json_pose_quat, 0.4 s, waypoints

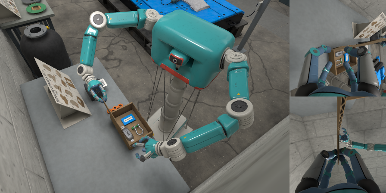R 566 -146 1137, 24 96 -17, -54 28 79, 2, tips 0 -6 123, 9 0 122, 0 9 123, -6 0 123. L 616 162 1095, 22 -68 -70, 44 -57 69, 48, tips 0 31 123, 30 0 123, 0 -31 123, -31 0 123. Base. Camera 874 370 1953, -47 -37 -80, -66 75 5
{"right": {"position": [0.566, -0.146, 1.137], "rotation": [0.274, -0.150, 0.751, 0.582], "gripper": 0.002, "thumb": [0.000, -0.006, 0.123], "index": [0.009, 0.000, 0.122], "middle": [0.000, 0.009, 0.123], "ring": [-0.006, 0.000, 0.123]}, "left": {"position": [0.616, 0.162, 1.095], "rotation": [0.387, 0.887, 0.253, 0.014], "gripper": 0.048, "thumb": [0.000, 0.031, 0.123], "index": [0.030, 0.000, 0.123], "middle": [0.000, -0.031, 0.123], "ring": [-0.031, 0.000, 0.123]}, "base": [0.000, 0.000, 0.000]}

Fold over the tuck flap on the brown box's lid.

{"right": {"position": [0.557, -0.144, 1.137], "rotation": [0.308, -0.182, 0.743, 0.565], "gripper": 0.000, "thumb": [0.000, 0.026, 0.096], "index": [-0.029, 0.000, 0.085], "middle": [0.000, -0.030, 0.085], "ring": [0.031, 0.000, 0.082]}, "left": {"gripper": 0.047, "thumb": [0.000, 0.030, 0.124], "middle": [0.000, -0.031, 0.124], "ring": [-0.030, 0.000, 0.124]}}
